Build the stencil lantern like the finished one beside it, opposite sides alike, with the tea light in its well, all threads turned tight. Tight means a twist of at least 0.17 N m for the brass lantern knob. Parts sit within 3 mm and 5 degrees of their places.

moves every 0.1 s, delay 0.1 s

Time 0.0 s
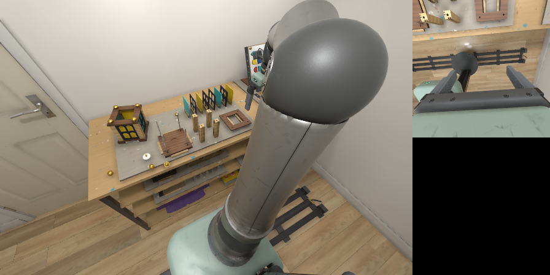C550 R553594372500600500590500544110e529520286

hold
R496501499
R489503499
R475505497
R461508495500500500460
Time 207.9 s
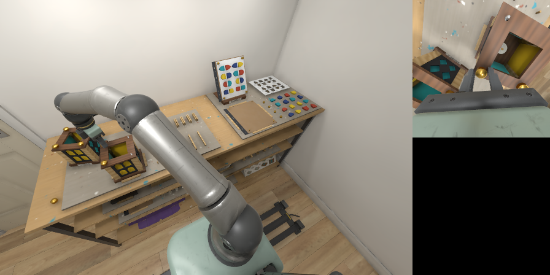C550 R381642359500600500592500461030e460563322

R500500500500441500500e507504512
R500500500500442500500
R501500500500442500500
R500500499500442500500
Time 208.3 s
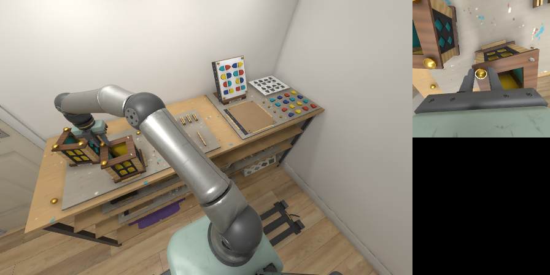C550 R381642359500600500593500537030e462564325

R500500500500442500500
R500500501500441500500e504507511
R500500500500441500500
R500501500500442500500
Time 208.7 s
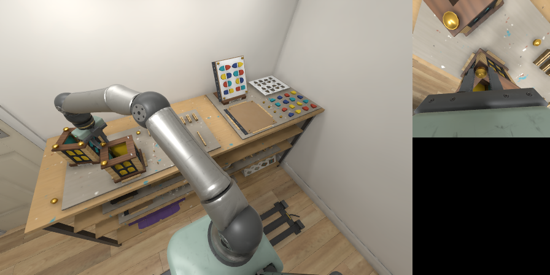C550 R381642359500600500519500598030e465567330

R500500499500442500500
R500500500500441500500e504508510
R500500500500441500500
R500500501500442500500
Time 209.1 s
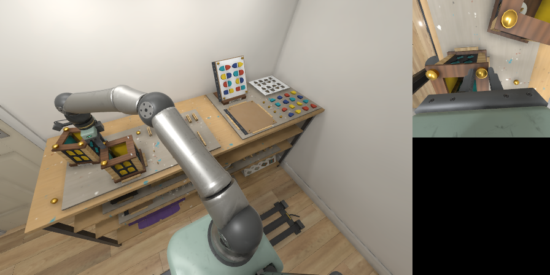C550 R381642359500600500435500576030e467570334

R500500499501442500500
R500500500501442500500e504509509
R500500500500441500500
R500501501499441500500
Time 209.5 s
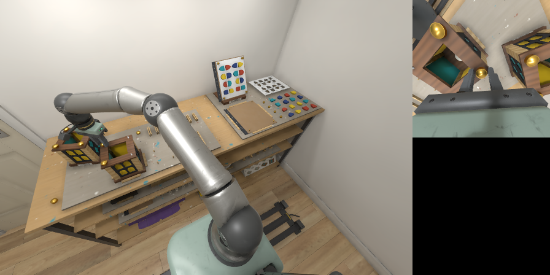C550 R381642359500600500400500509030e468572337

R500500500500442500500
R500500499500446500500
R500500500500466500500
R500500500500488500487
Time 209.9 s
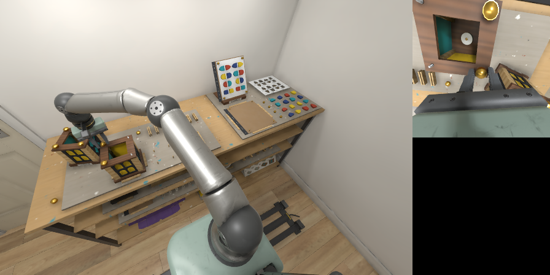C550 R381642359500600500425500434030e469576339

R500500500
hold
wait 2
R500500500500500500493
hold
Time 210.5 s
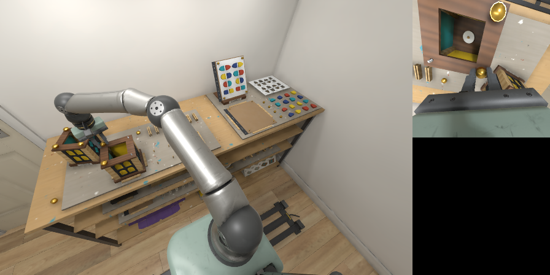C550 R381642359500600500428500430023e469576340

hold
R500500500500523500500e500499500
R500500500500546500500
R500500500500554500500
R500500500500554500500
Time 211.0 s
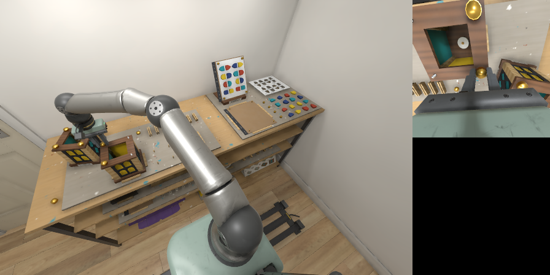C550 R381642359500600500402500478023e468574338

R500500500500554500500e498493494
R500500500500554500500
R500500500500554500500
R500500500500554499500
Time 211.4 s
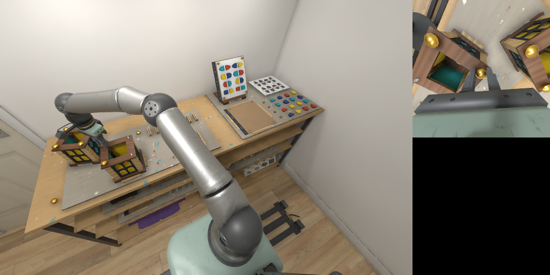C550 R381642359499600500418500557023e467571335

R500500500500554499500e498496494
R501500500500554500500
R501500500500555500504
R501500500500555499500
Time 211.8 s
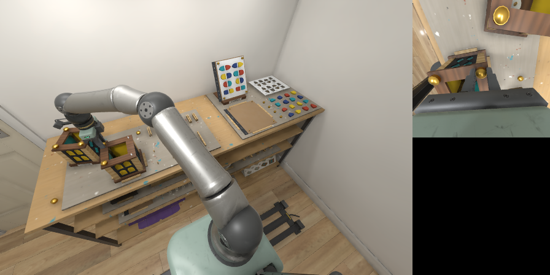C550 R381642359499600500475500597023e467569333

R501500500500554499500
R500500500500554500500
R500500500500554500500
R501500500500554499500e496497493
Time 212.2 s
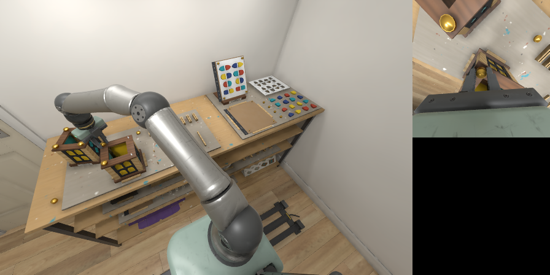C550 R381642359500600500563500578023e464566328

R501500500500554499500
R500500500500554500500
R500500500500554500500
R500500500500555500500
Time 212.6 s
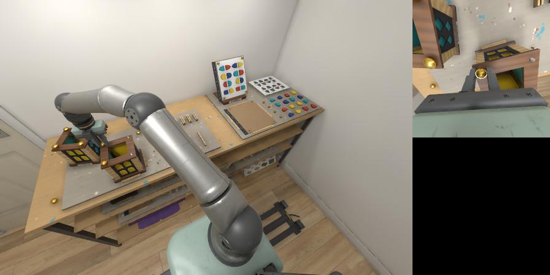C550 R381642359500600500600500506023e462564324

R500500500500555500500
R500500500500554499500
R500500500500554499500e496498493
R500500500500554500500
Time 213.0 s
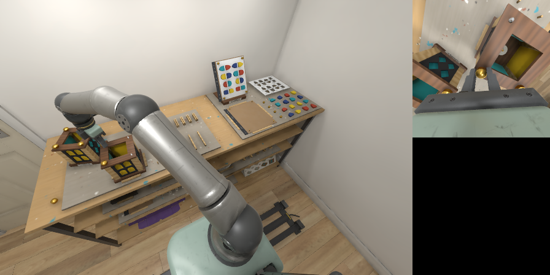C550 R381642359500600499572499430023e460563320

R500500500500554500500
R500500500500550500500
R500500500501531500500
R500500500501511500510
